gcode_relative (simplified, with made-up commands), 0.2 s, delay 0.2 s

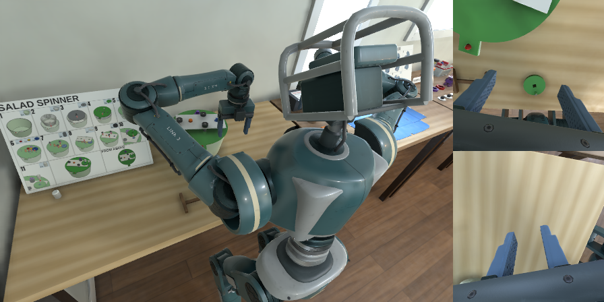R 359 -293 203, 0 0 -100, -93 -38 0, 34. L 341 55 189, 0 1 -100, -19 -98 -1, 86. Base. Camera -211 410 695, 63 -38 -68, -45 -89 9

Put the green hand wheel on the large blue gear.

T2 G91 G1 X-26.7 Y-4.9 Z-39.8 A-0.1 B0.4 C-14.2 S86.0
